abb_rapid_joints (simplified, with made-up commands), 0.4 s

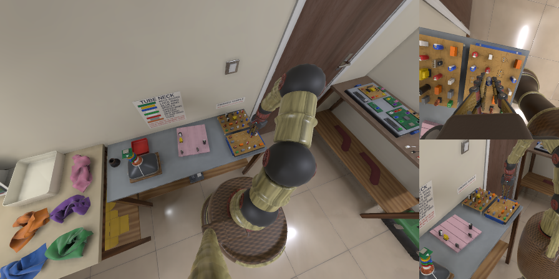R joints 29 23 40 89 1 29 40, 507 -264 108, 0 1 -100, -94 -34 -1, 13. Torso joints 268. Camera 42 173 1002, 47 -11 -88, -22 -97 0
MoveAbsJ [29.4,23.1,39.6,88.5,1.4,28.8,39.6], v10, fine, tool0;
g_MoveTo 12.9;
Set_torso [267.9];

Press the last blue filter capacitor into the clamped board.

MoveAbsJ [36.0,25.2,39.9,87.1,0.7,27.6,46.5], v200, fine, tool0;
g_MoveTo 0.0;
